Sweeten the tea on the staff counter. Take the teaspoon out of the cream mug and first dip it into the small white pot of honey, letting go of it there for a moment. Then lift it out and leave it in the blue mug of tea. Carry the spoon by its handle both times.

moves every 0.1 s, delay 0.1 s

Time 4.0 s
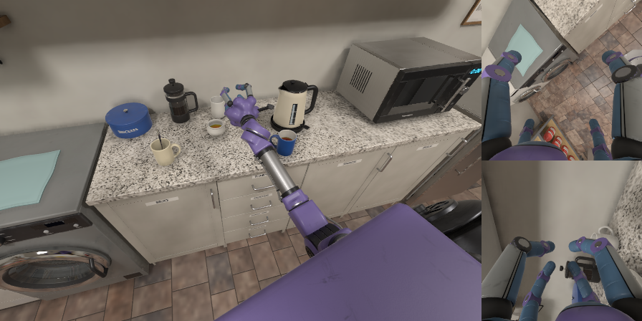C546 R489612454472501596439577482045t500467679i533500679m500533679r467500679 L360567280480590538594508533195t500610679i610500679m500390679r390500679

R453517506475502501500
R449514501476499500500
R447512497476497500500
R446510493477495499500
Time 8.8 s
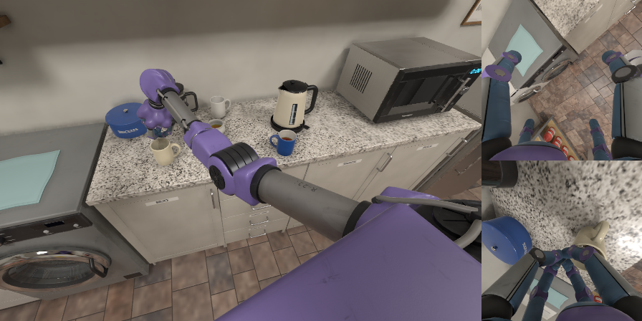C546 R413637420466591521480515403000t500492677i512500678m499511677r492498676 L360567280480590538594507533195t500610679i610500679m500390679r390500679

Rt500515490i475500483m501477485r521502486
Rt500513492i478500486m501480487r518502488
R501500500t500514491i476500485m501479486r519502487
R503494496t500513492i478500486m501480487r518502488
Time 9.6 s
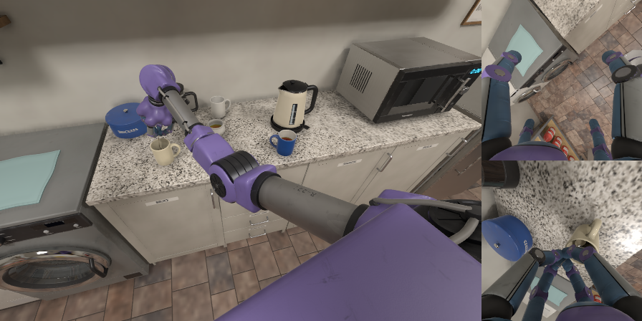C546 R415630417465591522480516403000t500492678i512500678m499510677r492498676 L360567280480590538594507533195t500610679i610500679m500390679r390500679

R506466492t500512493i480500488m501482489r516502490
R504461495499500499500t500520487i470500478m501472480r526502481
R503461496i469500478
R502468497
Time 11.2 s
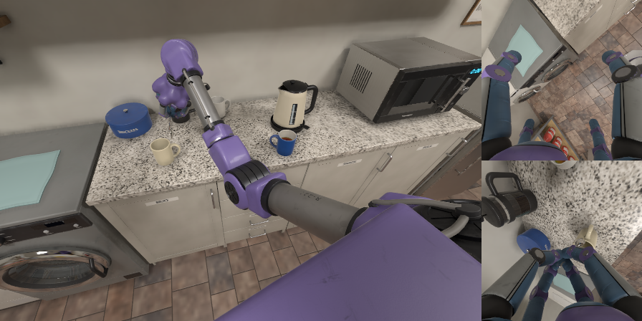C546 R437613425459585533454512412000t500492678i512500678m498511677r492498676 L360567280480590538594507533195t500610679i610500679m500390679r390500679

R541509523501516509500t500516489i474500482m502476483r522502484
R541509523501517509500t500519487i471500479m502473481r525502482
R541510522501517510500i470500478m501472480r526502481
R541510522502516510500
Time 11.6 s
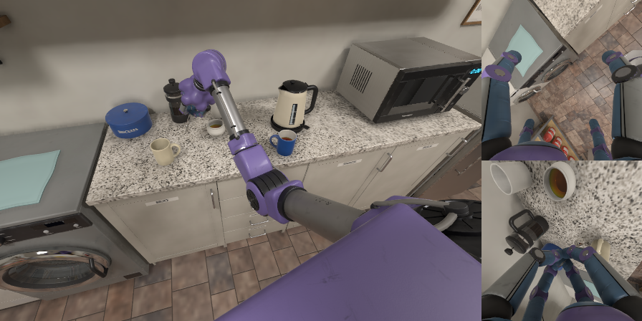C546 R452616434457580543435506424000t500492677i511500678m499510677r492498676 L360567280480590538594507533195t500610679i610500679m500390679r390500679

R541510522502516509500t500519487
R541510522501517509500
R541510522501517510500t500517488i473500481m502475482r523502483
R540508522502516509500t500515490i476500484m502478485r521502486
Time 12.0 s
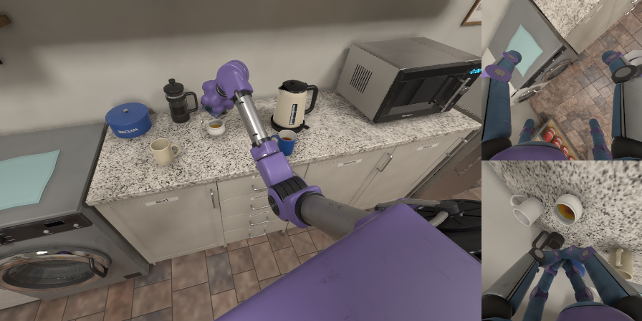C546 R469620444459573554418497442000t500492677i511500678m498510677r492498676 L360567280480590538594507533195t500610679i610500679m500390679r390500679

R537508520502515508500t500517489i473500481m502475483r523502484
R529507516501512507500t500519487i470500478m502472480r526502481
R520505511501508505500t500517489i473500481m501475483r523502484
R510503506501504502500t500515490i476500484m502478485r520502486
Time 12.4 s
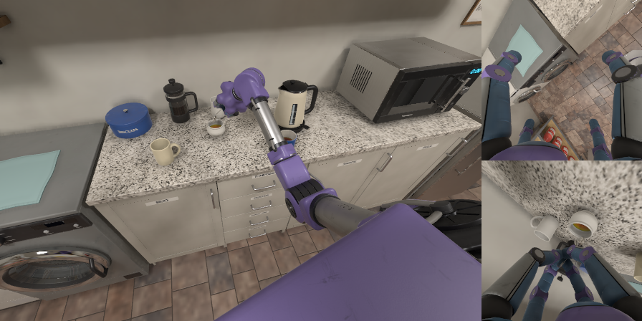C546 R484624451463568563409487460000t500492677i511500678m498510677r492498676 L359567281480590538595507532195t500610679i610500679m500390679r390500679

R503500502t500513491i478500486m502480487r518502488
hold
Rt500511494i482500489m502484490r515502491
Rt500508496i486500492m502488493r510502494
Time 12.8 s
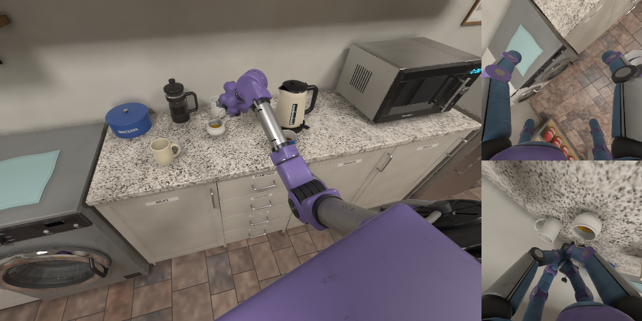C546 R485623453463567564409487461000t500492677i512500678m498510677r492498676 L360567280480590538594507533195t500610679i610500679m500390679r390500679

hold
R500501500500500501500
R501503501500500503500t500511493i482500489m502484490r515502491
R502507502501500505500t500513492i479500487m502481488r518501489
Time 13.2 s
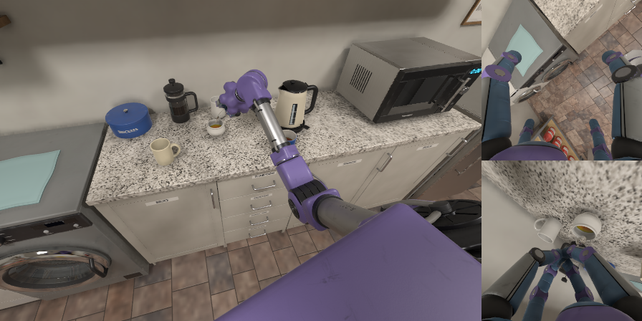C546 R485624453462566564409486461001t500491678i512500679m498511678r491499677 L360567280480590538594507533195t500610679i610500679m500390679r390500679

R502516502501500504500t500516490i476500484m502478485r521501486
R500525502501500503500t500518488i474500482m502475483r524501483
R498528501t500520486i471500479m502472480r527500480
R497529500500500501500t500518487i473501481m502475482r525501482
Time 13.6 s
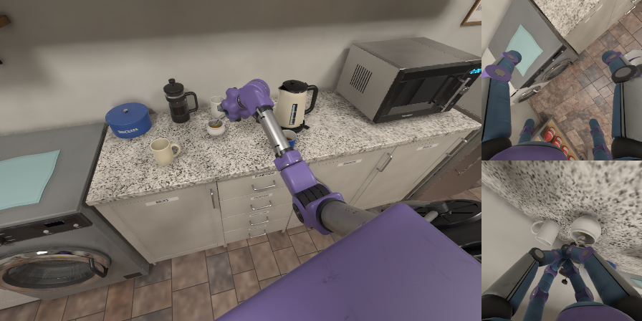C546 R485631454459564565410482460000t500491678i511500678m499511678r490500677 L360567280480590538594507533195t500610679i610500679m500390679r390500679

R497524500t500511492i482501488m502483489r516501489
R498519500t500505496i491501494m503492495r507501495
R499514500t500500499i498501498m503499499r500502500
R499512500m503499499
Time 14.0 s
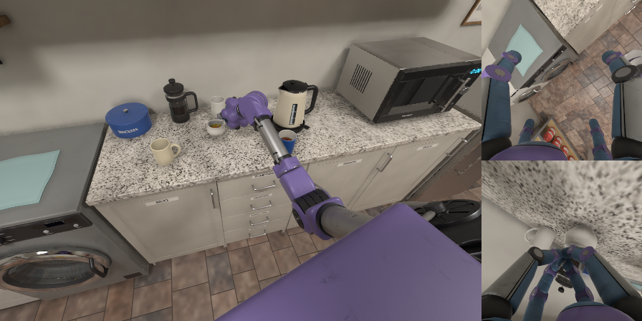C546 R484641454458564565410481461002t500490678i512500678m499512678r489500677 L360567280480590538594507533195t500610679i610500679m500390679r390500679

R499507500t500501499
hold
hold
hold
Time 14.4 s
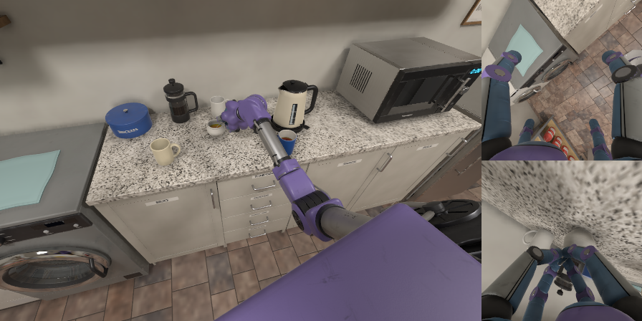C546 R484643454458564565410481461004t500489678i514500679m500513678r488501678 L360567280480590538594507533195t500610679i610500679m500390679r390500679

hold
Ri495501498
hold
Rt500499500i497501498m501500499r499501499
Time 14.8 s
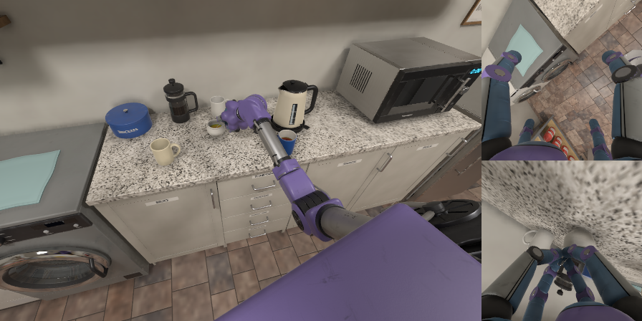C546 R484643454458564565410481461004t500489678i514500679m500513678r488501678 L360567280480590538594507533195t500610679i610500679m500390679r390500679

Rt500487501i509500500m501511501r488501501
Rt500478501i521500501m501522501r478501501
Rt500480500i524500500m501524501r474500501
Rt500483500i518500500r482499501
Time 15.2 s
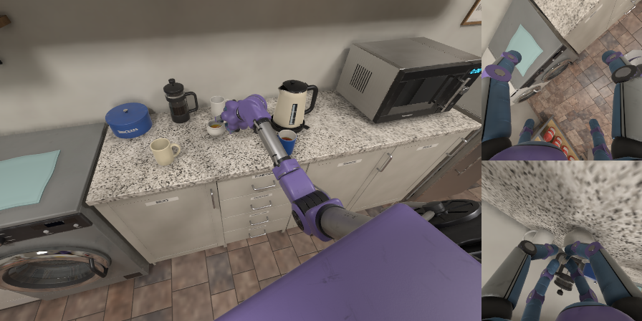C546 R484643454458564565410481461034t500473679i526500679m501527678r473502678 L360567280480590538594507533195t500610679i610500679m500390679r390500679

Rt500491500i509500500m500509500
Rm499503500r497499500
hold
hold
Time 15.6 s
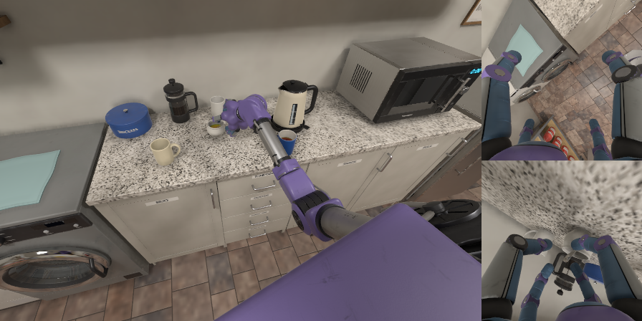C546 R484643454458564565410481461058t500461679i539500679m500539679r460501679 L360567280480590538594507533195t500610679i610500679m500390679r390500679

Rt500501500r501499500
hold
hold
R500501496498501503500t500510500i490500500m500490500r510500500
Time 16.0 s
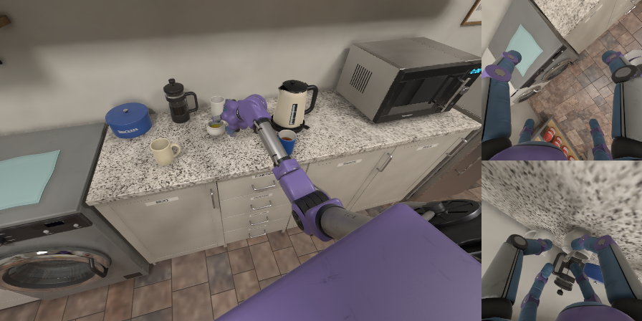C546 R484643454458564565410481461058t500462679i539500679m500539679r461500679 L360567280480590538594507533195t500610679i610500679m500390679r390500679

R501503491496501505500t500505499i493500498m500493498r507500498
R501504490496501506500t500503500i496500500m500497500r504500500
R501503491496501506500t500503500i496500500m500496500r504500500
R501502494497501504500i497500501m500498501r503500501
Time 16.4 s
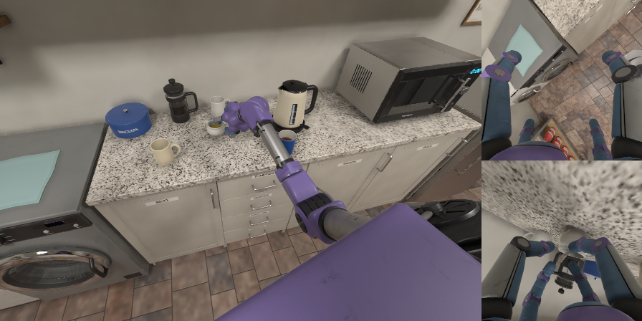C546 R484645450456564563411473464046t500467678i532500678m500533678r468500678 L359568281480590538595507532195t500610679i610500679m500390679r390500679

R501500498m500496500
Rt500507497i488500495m500489495r511500495
Rt500504500i495500500m500496500r504500500
Rm500498501r503500501
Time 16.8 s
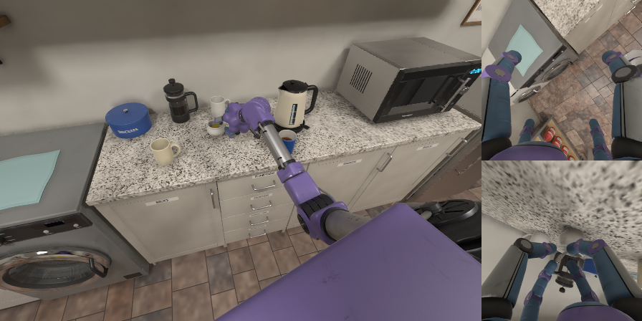C546 R484644450454564562411470464031t500474677i524500677m500525676r475500677 L360567280480590538594507533195t500610679i610500679m500390679r390500679

Rt500501502i500500503m500500503
Rt500503501i497500501m500497501r503500501
Rt500504500i495500500m500495500r505500500
Rt500505500i494500500m500494500r505500500
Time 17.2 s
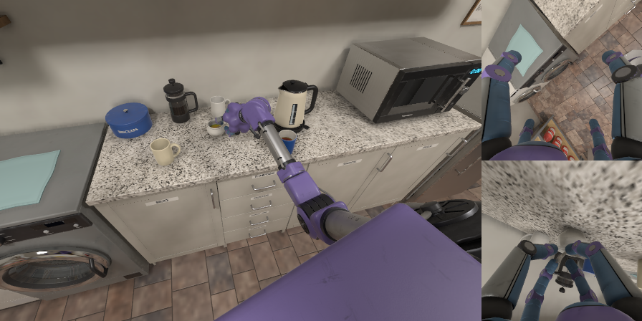C546 R484644450454564562411470464027t500477679i523500679m500524679r476500679 L360567280480590538594507533195t500610679i610500679m500390679r390500679

Rt500505500i494500500m500495500r505500500
Rt500505500i494500500m500495500r505500500
Rt500505500i493500499m500494500r505500500
Rt500505500i493500499m500494500r506500500
